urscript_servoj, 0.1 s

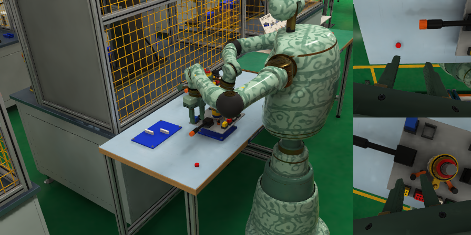R joints 86 -9 -93 101 100 -111 130, 335 132 165, 28 8 -96, 28 -96 0, 29. L joints 89 74 -84 125 126 -112 59, 369 330 210, 0 0 -100, -48 -88 0, 43. Torso joints 388. Base. Camera -151 1610 990, 38 -79 -49, -91 -40 -7
servoj([1.4971, -0.1541, -1.6297, 1.7684, 1.7431, -1.9369, 2.2715]) # right
rq_move(188) # right
servoj([1.5572, 1.2940, -1.4607, 2.1787, 2.1938, -1.9511, 1.0235]) # left
rq_move(155) # left
set_torso([0.388])
set_base([0.000, 0.000, 0.0000])

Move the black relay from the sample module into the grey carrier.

servoj([1.5703, -0.0360, -1.5738, 1.9066, 1.8457, -1.9873, 2.3017]) # right
rq_move(179) # right
servoj([1.5590, 1.2898, -1.4613, 2.1790, 2.1954, -1.9540, 1.0294]) # left
